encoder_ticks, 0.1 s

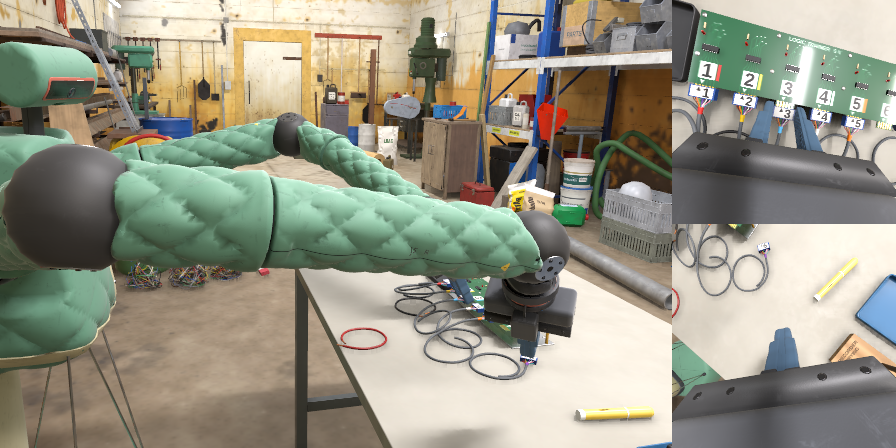R joints -54 120 45 81 132 -59 -49, 886 -540 140, 30 41 -86, 81 -59 0, 0. L joints 105 9 -114 77 81 -63 -103, 965 -111 49, 48 3 -88, 7 -100 0, 29. Torso joints 496. Camera 488 -1224 507, 16 96 -25, 99 -16 2
1435,3414,2563,2973,3548,1381,1489,0,3246,2151,748,2923,2965,1330,880,29,496

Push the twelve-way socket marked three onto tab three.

1434,3415,2563,2972,3549,1381,1489,0,3248,2145,740,2912,2961,1341,879,0,496
